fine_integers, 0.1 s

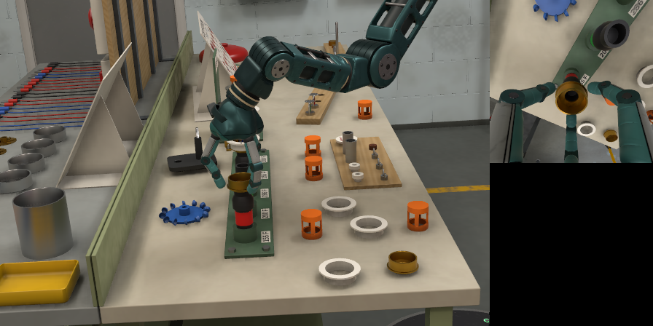R 516 344 133, 0 0 -100, -99 -11 0, 60, tips 0 -38 152, 33 19 152, -34 19 153. Base. Camera 346 1665 668, 11 -93 -35, -99 -9 -7
51558,34377,13275,23367,-20954,11,6024,0,-3772,15214,3338,1927,15222,-3377,1949,15253,0,0,0

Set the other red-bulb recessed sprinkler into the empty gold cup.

51561,34388,14088,23374,-20957,14,5990,0,-3783,15211,3376,1960,15215,-3291,1943,15254,-2,0,-1
